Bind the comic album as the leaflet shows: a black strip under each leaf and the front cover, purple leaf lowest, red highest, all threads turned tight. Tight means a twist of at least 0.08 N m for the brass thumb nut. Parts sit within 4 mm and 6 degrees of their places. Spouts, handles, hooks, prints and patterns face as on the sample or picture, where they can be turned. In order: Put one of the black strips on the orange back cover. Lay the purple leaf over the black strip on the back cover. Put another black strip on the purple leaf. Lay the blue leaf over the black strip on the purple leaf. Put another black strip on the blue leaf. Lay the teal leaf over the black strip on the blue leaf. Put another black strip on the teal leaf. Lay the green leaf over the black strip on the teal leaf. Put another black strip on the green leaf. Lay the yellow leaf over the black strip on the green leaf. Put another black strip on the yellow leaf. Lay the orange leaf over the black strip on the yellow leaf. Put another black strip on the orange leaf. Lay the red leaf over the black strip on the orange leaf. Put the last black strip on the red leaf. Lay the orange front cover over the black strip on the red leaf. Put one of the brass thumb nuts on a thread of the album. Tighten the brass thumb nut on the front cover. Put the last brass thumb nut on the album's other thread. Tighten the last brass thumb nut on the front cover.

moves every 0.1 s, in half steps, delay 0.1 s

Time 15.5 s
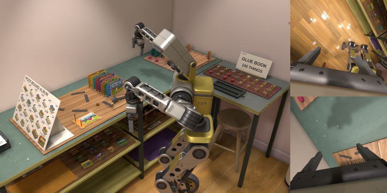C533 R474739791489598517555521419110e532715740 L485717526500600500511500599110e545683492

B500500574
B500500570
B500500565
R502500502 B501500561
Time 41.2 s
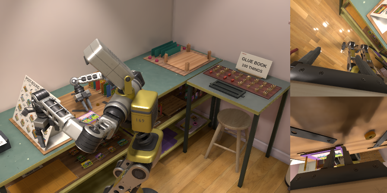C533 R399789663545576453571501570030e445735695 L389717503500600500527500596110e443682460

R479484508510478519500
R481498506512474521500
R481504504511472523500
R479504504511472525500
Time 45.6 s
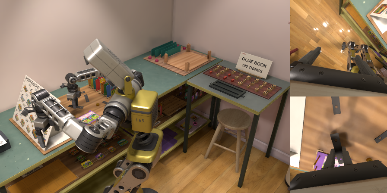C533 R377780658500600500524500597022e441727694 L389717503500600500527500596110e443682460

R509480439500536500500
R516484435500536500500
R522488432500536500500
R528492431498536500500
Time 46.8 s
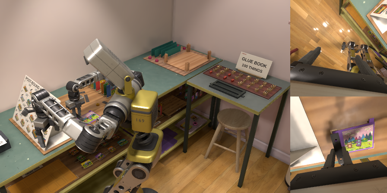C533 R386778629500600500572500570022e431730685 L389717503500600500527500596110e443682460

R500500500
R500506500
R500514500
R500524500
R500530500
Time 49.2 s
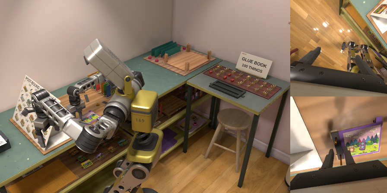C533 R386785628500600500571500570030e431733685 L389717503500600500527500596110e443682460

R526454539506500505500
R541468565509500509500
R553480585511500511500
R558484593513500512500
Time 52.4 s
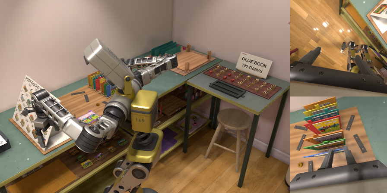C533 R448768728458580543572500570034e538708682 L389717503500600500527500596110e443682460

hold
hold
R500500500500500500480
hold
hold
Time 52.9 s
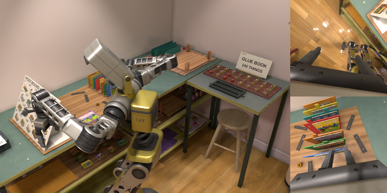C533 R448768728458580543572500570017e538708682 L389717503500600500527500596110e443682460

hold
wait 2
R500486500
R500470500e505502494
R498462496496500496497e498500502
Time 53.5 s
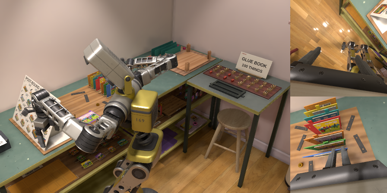C533 R448766728458580543572500570016e538708682 L389717503500600500527500596110e443682460

R493462487489500491500
R486480478482500484500
R483500470476500477500
R478510463475500473500
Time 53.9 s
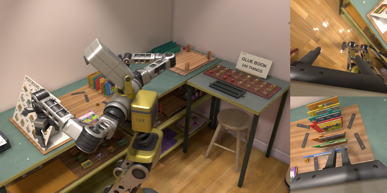C533 R446760724466587535572500570016e536707684 L389717503500600500527500596110e443682460

R476512461473500473500
R473512457473500475500
R469510454473500475500
R467510452475500475500
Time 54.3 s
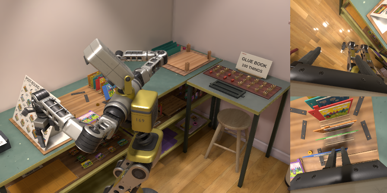C533 R441762715484597516572500570016e523708695 L389717503500600500527500596110e443682460

R464512449475500475500
R462514445473500475500
R458514443473500475500
R455512440473500475500
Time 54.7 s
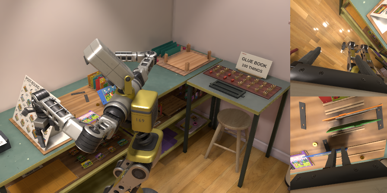C533 R433765704503600496571500570016e506712704 L389717503500600500527500596110e443682460

R453514436473500475500
R451514436473500475500
R449514436473500475500
R447512434475500475500e402526495
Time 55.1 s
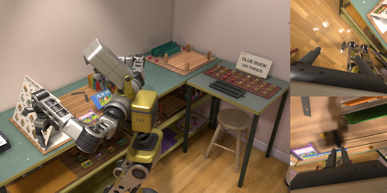C533 R422768690523594476571500570016e485720708 L389717503500600500527500596110e443682460

R447512434475500475500
R447510436473500475500
R449512434473500473500e408516473
R449512434473500475500e409502469
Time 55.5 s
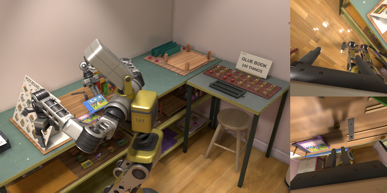C533 R411770676540582458572500570016e464726705 L389717503500600500527500596110e443682460

R447510436473500475500e412500462
R451514440474500477500e416506456
R456518449478502479500e425504455
R470522466485502486500
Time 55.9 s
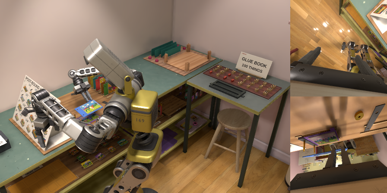C533 R400773662554563445571500570016e444727696 L388717503500600500527500596110e443682460

R484522482493500493500
R495514491
hold
hold
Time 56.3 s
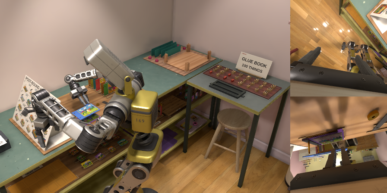C533 R397776658557557441572500570016e436729691 L389717503500600500527500596110e443682460

hold
R500508502498500500500
R500518502
R502524500498500500500
R500528500
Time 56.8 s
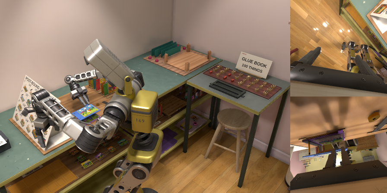C533 R397778658557557441572500570016e436730690 L389717503500600500527500596110e443682460

R500536500
R500544500
R500540500
R500532500
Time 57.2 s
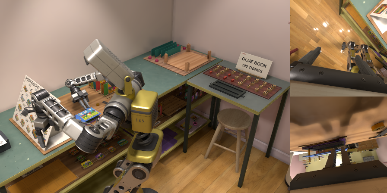C533 R397786658557556441572501570016e435734688 L389717503500600500527500596110e443682460

R500516500
R500506500
hold
hold
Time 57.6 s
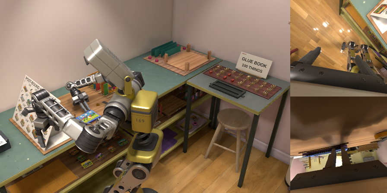C533 R397790658557556441572501570016e434736687 L389717503500600500527500596110e443682460

R500500500500500500507
hold
hold
hold
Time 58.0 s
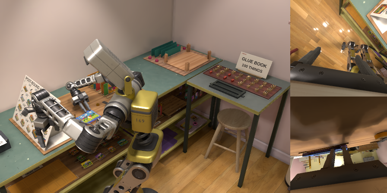C533 R397790658557557441572501570023e434736687 L389717503500600500527500596110e443682460

hold
hold
R496486504
R489472507500500500506
R478466514505496507500
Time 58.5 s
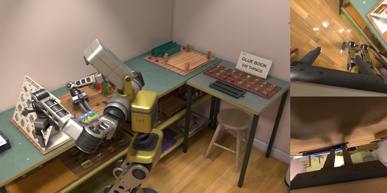C533 R397789659557556441572501570023e434735687 L389717503500600500527500596110e443682460

R466470516508494515500
R454484515514490522500
R446500514517488526500
R444508514519488530500
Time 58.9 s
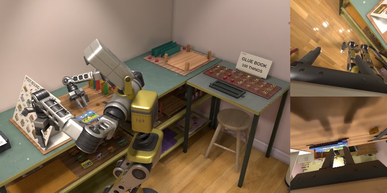C533 R390783662554565447568503573029e430731685 L389717503500600500527500596110e443682460

R444508516519488530500
R444506516521488531500
R442506513521488531500
R442506513519488530500
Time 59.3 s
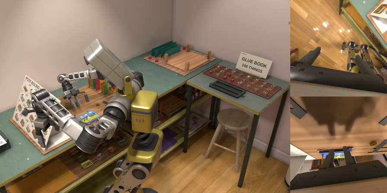C533 R378785665542583462560507580029e426727681 L389717503500600500527500596110e443682460

R442506515519488530500
R442506515519486530500
R442504513519486530500
R442502515519488530500
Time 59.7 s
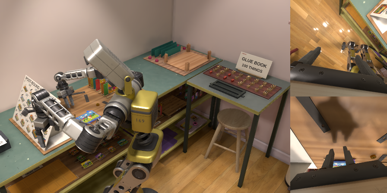C533 R365786668525594477550508586029e423724678 L389717503500600500527500596110e443682460

R442502513519488530500e494484495
R442504513521488531500
R440502513521488531500
R442502513519488530500
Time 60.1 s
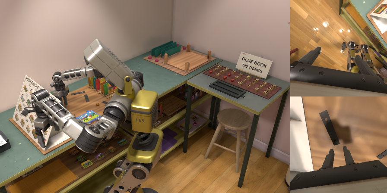C533 R353787671504600493540505591029e422721677 L389717503500600500527500596110e443682460

R444500514517488528500
R456500511513490524500
R469500506508494515500
R485500504505498509500
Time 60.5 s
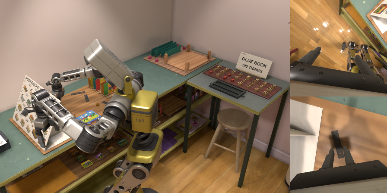C533 R341787673484599504531501595029e421721676 L389717503500600500527500596110e443682460

hold
hold
hold
R500514500
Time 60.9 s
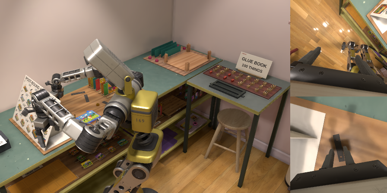C533 R339787674480598506530500595029e421721676 L389717503500600500527500596110e443682460

R500528500
R500536500
R500532500
R502520500
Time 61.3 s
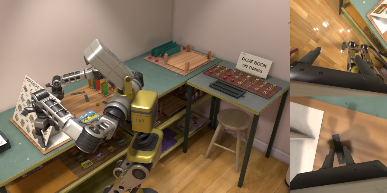C533 R339791674480598506530500595029e421723675 L389717503500600500527500596110e443682460

hold
hold
R500500500500500500487
hold
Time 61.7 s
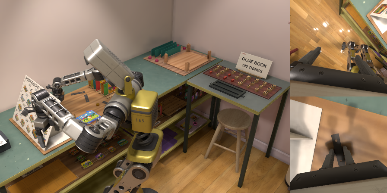C533 R339794674480598507530500595029e421725675 L389717503500600500527500596110e443682460

hold
hold
R500500500500500500493
R500500500500500500504
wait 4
R500486500
R504470496500502500500
R518456484500506500500
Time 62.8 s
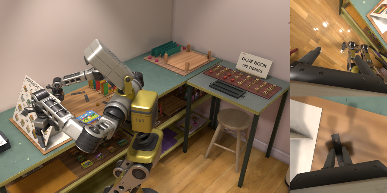C533 R339793674480598507530500595022e421724675 L388717503500600500527500596110e443682460

R534454468500510498500
R554456450500516500500
R568462435500522500500
R577470428498524500500
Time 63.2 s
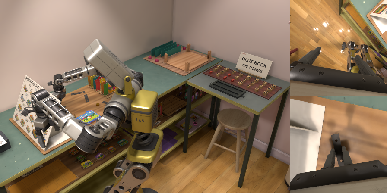C533 R346783667480598508538500593022e426717682 L388717503500600500527500596110e443682460

R577474424498524498500
R577476422500524498500
R577478422500522498500
R579482423500522498500
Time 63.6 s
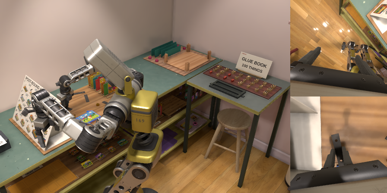C533 R363777652482598511553500584022e431712687 L389717503500600500527500596110e443682460

R579486423498524500500e493480491
R573494426498522500500
R562504435498520498500
R543516455500514498500
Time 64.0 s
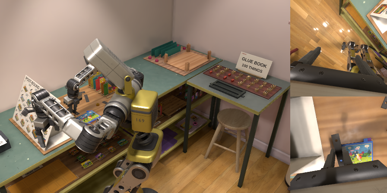C533 R380774636484598514567500574022e430708686 L389717503500600500527500596110e443682460

R523522476
R509516491500502500500
hold
hold
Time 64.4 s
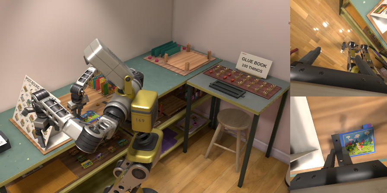C533 R386778629485598515572500570022e427710684 L389717503500600500527500596110e443682460

hold
R500506500
R500514500
R500520500
R498526500
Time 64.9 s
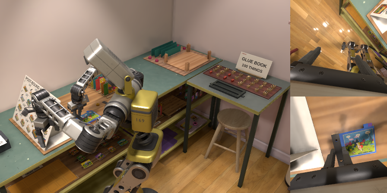C533 R386779629485598515572500570022e427711683 L389717503500600500527500596110e443682460

R498534500
R500538500
R500534500
R500524500
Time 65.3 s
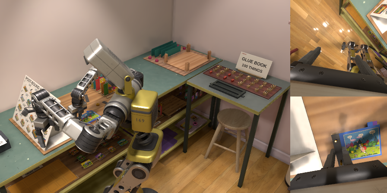C533 R386786629485598515571500570022e426714683 L389717503500600500527500596110e443682460

R500512500
R500504500
hold
hold
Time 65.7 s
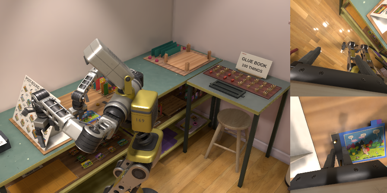C533 R386789629485598515571500570022e426716682 L389717503500600500527500596110e443682460

R500500500500500500510
R500500500500500500508
hold
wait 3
R500484500
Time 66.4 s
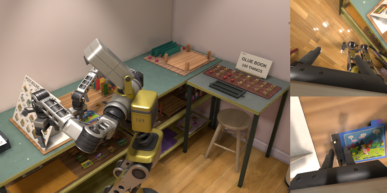C533 R386789629485598515571500570030e426716682 L389717503500600500527500596110e443682460

R500468500
R500450500
R502440504500500500504
R507444527504500502500
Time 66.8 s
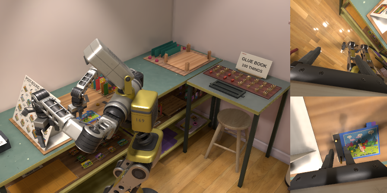C533 R386781629485598515571500570030e427713683 L389717503500600500527500596110e443682460

R514456554505500507500
R521470581509500509500
R523478599511500509500
R526480608513500512500e588486556
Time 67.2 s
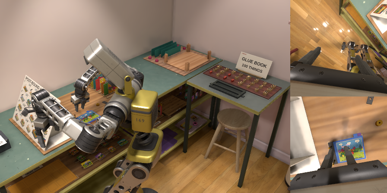C533 R389773642480596520571500570034e435708691 L389717503500600500527500596110e443682460

R526480608513500512500
R526482608513502512500
R526482608513502512500
R528482608513500512500
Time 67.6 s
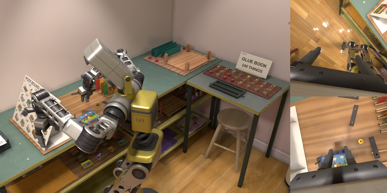C533 R395769666472592528572501570034e455707702 L389717503500600500527500596110e443682460

R526480608515500512500
R526480608515500512500
R526480608513500512500
R528480608513500512500
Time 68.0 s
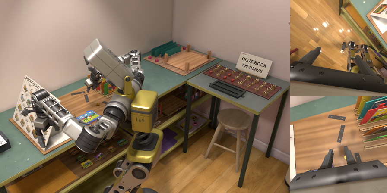C533 R400764689464586537571500570034e478711707 L389717503500600500527500596110e443682460

R526480608513502512500
R526480608513502512500
R526482606513500512500
R528484608513500512500
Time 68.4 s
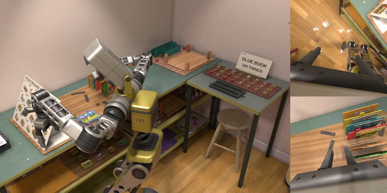C533 R406760713457578544572500570034e498716706 L389717503500600500527500596110e443682460

R528486608513500512500e555526478
R528492608515500512500
R526498606513500512500
R525506599513500512500
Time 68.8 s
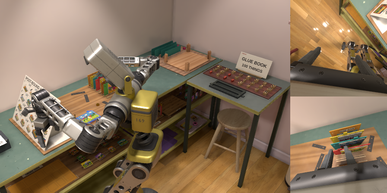C533 R411758736450570551571500570034e510721702 L389717503500600500527500596110e443682460

R522510587511500511500
R517514562509500507500
R510512539506500505500
R504506519
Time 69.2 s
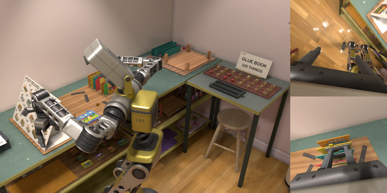C533 R416760753445562556571500570034e514722700 L389717503500600500527500596110e443682460

hold
hold
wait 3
R498500498
hold
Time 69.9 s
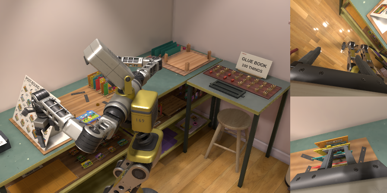C533 R416761754445562556571500570034e514721700 L389717503500600500527500596110e443682460

hold
hold
R498514500
R498526500500502500500
R500530500
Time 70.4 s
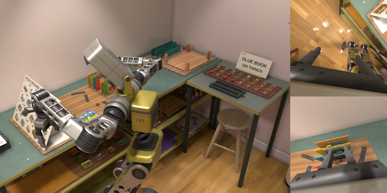C533 R416762754445562556571500570034e514721700 L389717503500600500527500596110e443682460

R500528500
R500518500
Re498508500
hold
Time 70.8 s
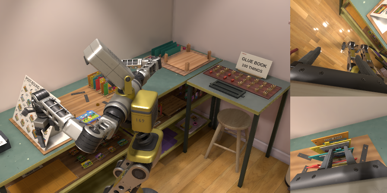C533 R415767754445562557572500569034e513721701 L389717503500600500527500596110e443682460

hold
R500500500500500500480
hold
hold
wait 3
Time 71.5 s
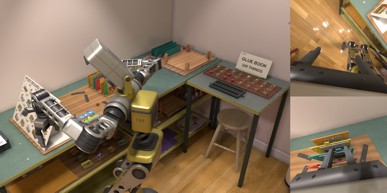C533 R415767754446562557572500569034e513722701 L389717503500600500527500596110e443682460

hold
hold
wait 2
R500486500
R496470496
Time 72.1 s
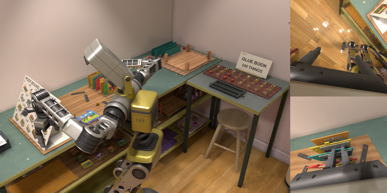C533 R415767754446562557572500569016e513722701 L389717503500600500527500596110e443682460

R480460480
R458460461
R436470442
R424482429
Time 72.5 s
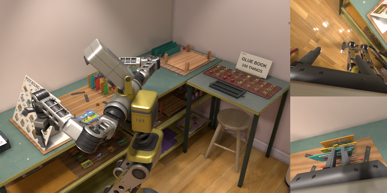C533 R409759748445562557572500569016e511721702 L389717503500600500527500596110e443682460

R420486424
R422486425
R429490431
R443494439496500498500
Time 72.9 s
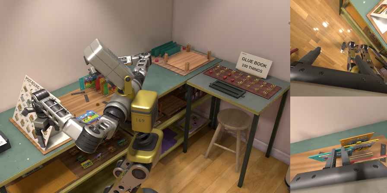C533 R393756732446562557572500569016e496716706 L389717503500600500527500596110e443682460

R464504442489500491500
R485512442480498482500e458480501
R499516441474498477500e464478500
R503516440473500475500e460476497
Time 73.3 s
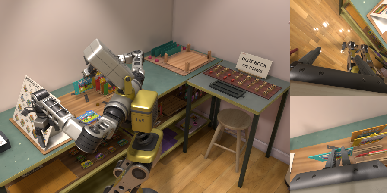C533 R386757719452572550572500570016e484712708 L389717503500600500527500596110e443682460

R505518440471500472500e460482497
R505516440471500472500
R507516440471500472500
R507514440473500473500
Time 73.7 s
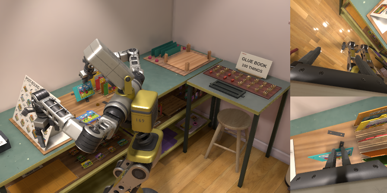C533 R387761706468589533572500569016e476708707 L389717503500600500527500596110e443682460

R507512438473498473500
R507512438471500472500
R507512438471500474500
R505510438473500475500
